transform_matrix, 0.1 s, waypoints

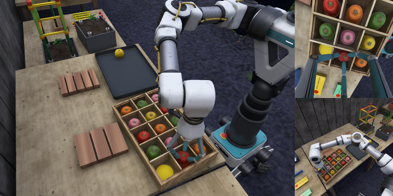R 607 91 59, 0 0 -100, -96 29 0, 31, tips 0 -22 199, 19 11 199, -19 11 199. Base. Camera 927 349 736, -38 -59 -71, -84 54 1
matrix: -0.295 -0.956 0.001 0.607 -0.956 0.295 0.003 0.091 -0.003 0.000 -1.000 0.059; gripper: 0.031; thumb: 0.000 -0.022 0.199; index: 0.019 0.011 0.199; middle: -0.019 0.011 0.199
base: 0.000 0.000 0.000

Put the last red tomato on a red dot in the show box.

matrix: -0.282 -0.960 0.001 0.612 -0.960 0.282 0.003 0.096 -0.003 0.000 -1.000 0.059
